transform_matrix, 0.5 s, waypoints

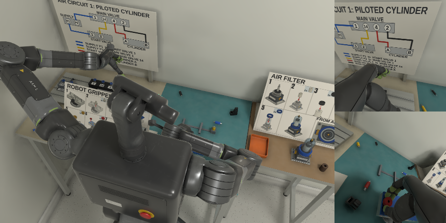R 343 -38 84, 0 1 -100, 96 -27 0, 17, tips 14 29 124, 24 61 125, 7 62 126, -10 43 56, -22 42 51. L 532 303 271, 29 -51 -81, -86 -50 0, 96, tips 15 12 123, 21 -106 124, 4 -106 125, -13 -107 122, -28 -104 102. Base. Camera -355 -198 1159, 61 19 -77, 30 -95 0
right matrix: 0.267 0.964 0.005 0.343 0.964 -0.267 0.013 -0.038 0.014 0.001 -1.000 0.084; gripper: 0.017; thumb: 0.014 0.029 0.124; index: 0.024 0.061 0.125; middle: 0.007 0.062 0.126; ring: -0.010 0.043 0.056; little: -0.022 0.042 0.051
left matrix: 0.408 -0.865 0.293 0.532 -0.700 -0.502 -0.508 0.303 0.586 0.001 -0.810 0.271; gripper: 0.096; thumb: 0.015 0.012 0.123; index: 0.021 -0.106 0.124; middle: 0.004 -0.106 0.125; ring: -0.013 -0.107 0.122; little: -0.028 -0.104 0.102
base: 0.000 0.000 0.000

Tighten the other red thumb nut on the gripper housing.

right matrix: 0.265 0.964 0.000 0.343 0.964 -0.265 0.005 -0.038 0.005 -0.001 -1.000 0.084; gripper: 0.020; thumb: 0.014 0.027 0.124; index: 0.024 0.063 0.125; middle: 0.006 0.064 0.126; ring: -0.011 0.044 0.055; little: -0.021 0.041 0.052
left matrix: 0.405 -0.865 0.296 0.532 -0.697 -0.502 -0.512 0.303 0.592 0.001 -0.806 0.270
base: 0.000 0.000 0.001
